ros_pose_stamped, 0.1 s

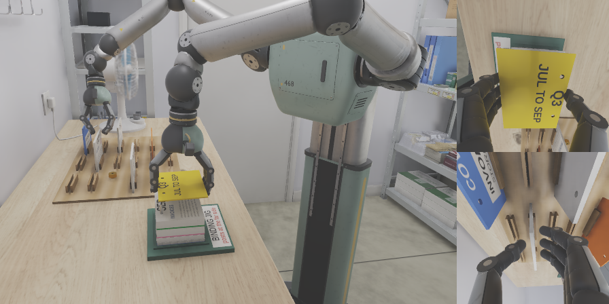R 532 -547 119, 17 30 -94, -86 51 1, 22, tips 0 -21 145, 23 20 147, 0 19 147, -23 19 147. L 585 2 127, 3 -1 -100, 85 -52 3, 98, tips 0 61 145, 23 -55 146, 0 -55 147, -23 -55 146. Base. Camera 1026 614 485, -65 -68 -34, -73 68 3
right_pose: {position: {x: 0.5318, y: -0.5474, z: 0.1192}, orientation: {x: -0.486, y: 0.857, z: 0.088, w: 0.150}}
right_gripper: {position: 0.0220}
right_thumb: {thumb_x: 0.0000, thumb_y: -0.0207, thumb_z: 0.1449}
right_index: {index_x: 0.0230, index_y: 0.0196, index_z: 0.1472}
right_middle: {middle_x: 0.0000, middle_y: 0.0190, middle_z: 0.1466}
right_ring: {ring_x: -0.0230, ring_y: 0.0192, ring_z: 0.1468}
left_pose: {position: {x: 0.5849, y: 0.0022, z: 0.1274}, orientation: {x: 0.872, y: 0.489, z: 0.011, w: 0.013}}
left_gripper: {position: 0.0978}
left_thumb: {thumb_x: 0.0000, thumb_y: 0.0606, thumb_z: 0.1450}
left_index: {index_x: 0.0230, index_y: -0.0549, index_z: 0.1465}
left_middle: {middle_x: 0.0000, middle_y: -0.0548, middle_z: 0.1466}
left_ring: {ring_x: -0.0230, ring_y: -0.0546, ring_z: 0.1464}
base: {forward: 0.0000, left: 0.0000, turn_left: 0.000}

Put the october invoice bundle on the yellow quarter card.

right_pose: {position: {x: 0.5315, y: -0.5482, z: 0.1033}, orientation: {x: -0.485, y: 0.857, z: 0.088, w: 0.151}}
right_gripper: {position: 0.0223}
right_thumb: {thumb_x: 0.0000, thumb_y: -0.0208, thumb_z: 0.1449}
right_index: {index_x: 0.0230, index_y: 0.0204, index_z: 0.1471}
right_middle: {middle_x: 0.0000, middle_y: 0.0189, middle_z: 0.1466}
right_ring: {ring_x: -0.0230, ring_y: 0.0186, ring_z: 0.1468}
left_pose: {position: {x: 0.5916, y: -0.0021, z: 0.1254}, orientation: {x: 0.872, y: 0.489, z: 0.013, w: 0.021}}
left_gripper: {position: 0.0831}
left_thumb: {thumb_x: 0.0000, thumb_y: 0.0486, thumb_z: 0.1465}
left_index: {index_x: 0.0230, index_y: -0.0483, index_z: 0.1470}
left_middle: {middle_x: 0.0000, middle_y: -0.0477, middle_z: 0.1467}
left_ring: {ring_x: -0.0230, ring_y: -0.0485, ring_z: 0.1469}
base: {forward: 0.0000, left: 0.0001, turn_left: 0.000}
